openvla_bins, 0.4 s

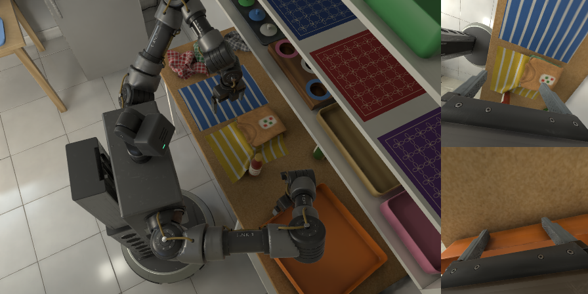R 271 237 1340, -3 44 90, 82 -50 27, 110. L 28 -171 1289, -3 44 90, 85 -47 26, 110. Base. Camera 2175, 2 -44 -90

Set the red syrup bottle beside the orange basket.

126 121 119 133 125 119 255 127 126 132 128 122 116 255 128 128 128
